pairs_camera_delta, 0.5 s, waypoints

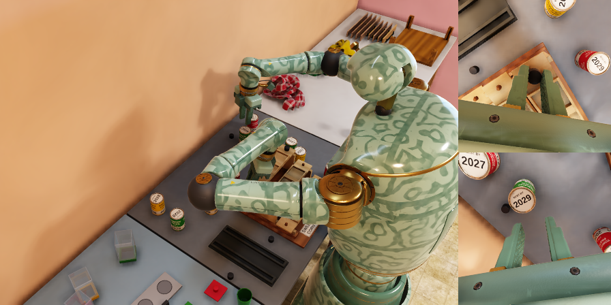R 60 -127 1572, -7 74 67, 53 60 -60, 29. L 68 93 1331, -26 72 64, -16 -69 71, 17. Base. Camera 1142, 2 -72 -70

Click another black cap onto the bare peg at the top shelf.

R: position x=-1 y=+0 z=+0 | L: position x=+0 y=+12 z=+10 rotation rx=+0.3 ry=-0.1 rz=-0.6 grip=-17 | base forward=+0 left=+0 turn_left=+0.0
